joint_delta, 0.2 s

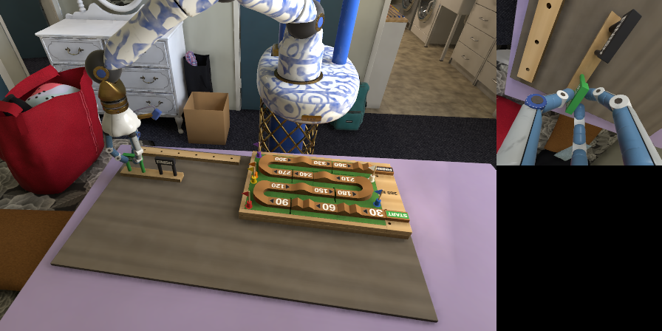R joints 37 61 -31 73 34 54 -70, 397 -464 79, 1 0 -100, 100 -7 1, 19, tips 0 -18 147, 15 9 147, -15 9 147. Torso joints 577. Base. Camera 1018 -97 594, -76 -5 -65, -7 100 0

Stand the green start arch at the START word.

R500500500500500500500482i497498500m505497500 B500500500
